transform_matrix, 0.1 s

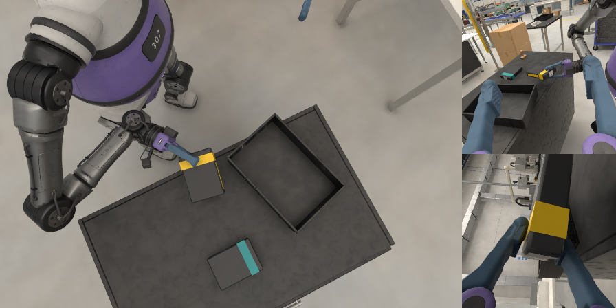R 371 -276 85, 98 -22 0, 4 19 -98, 27. L 479 114 340, -25 -97 -7, -97 24 6, 100. Camera 515 -379 1025, -5 16 -99, 95 32 0
right matrix: -0.213 0.038 0.976 0.371 -0.958 0.188 -0.216 -0.276 -0.192 -0.981 -0.004 0.085; gripper: 0.027
left matrix: 0.043 -0.968 -0.249 0.479 -0.083 0.245 -0.966 0.114 0.996 0.062 -0.070 0.340; gripper: 0.100

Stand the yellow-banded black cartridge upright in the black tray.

right matrix: -0.272 0.045 0.961 0.411 -0.909 0.316 -0.272 -0.275 -0.316 -0.948 -0.045 0.118; gripper: 0.000
left matrix: 0.043 -0.968 -0.249 0.479 -0.083 0.245 -0.966 0.115 0.996 0.062 -0.070 0.340
